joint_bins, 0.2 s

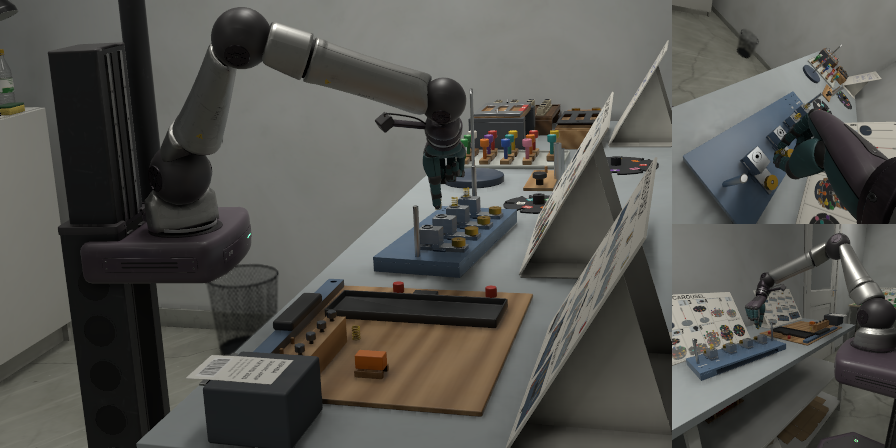R joints 40 43 50 84 9 69 -98, 532 55 123, -1 7 -100, -12 99 7, 1, tips 15 34 124, 16 57 126, 7 44 66, -10 42 58, -21 41 53. Torso joints 578. Base. Camera 717 -1793 568, -19 95 -25, 98 18 -6

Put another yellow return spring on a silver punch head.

109 135 128 122 121 129 130 1 128 128 128 128 128 128 128 128 128 128 128 128 128 128 128 128 128 128 128
